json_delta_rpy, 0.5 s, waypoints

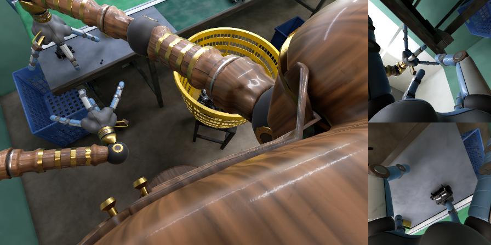R 872 68 784, 5 9 -99, 99 12 6, 145, tips 0 -77 179, 146 0 158, 0 88 178, -146 0 158. L 634 80 759, 100 0 0, 0 0 -100, 45, tips 0 33 179, 146 0 157, 0 -32 179, -146 0 157. Camera 87 -32 1381, 34 -23 -91, -56 -83 0

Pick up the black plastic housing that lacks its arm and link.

{"right": {"position": {"x": -35.9, "y": 4.9, "z": 4.1}, "rotation": {"roll": -0.6, "pitch": 3.0, "yaw": 0.1}, "grip": 0.68, "thumb": {"thumb_x": 0.0, "thumb_y": 14.1, "thumb_z": 0.1}, "index": {"index_x": 0.3, "index_y": 0.0, "index_z": -0.3}, "middle": {"middle_x": 0.0, "middle_y": -0.2, "middle_z": -0.1}, "ring": {"ring_x": -0.3, "ring_y": 0.0, "ring_z": -0.3}}, "left": {"position": {"x": 0.1, "y": 0.1, "z": -0.2}, "index": {"index_x": -0.5, "index_y": 0.0, "index_z": 0.6}, "middle": {"middle_x": 0.0, "middle_y": -0.2, "middle_z": -0.2}, "ring": {"ring_x": 0.4, "ring_y": 0.0, "ring_z": 0.6}}}
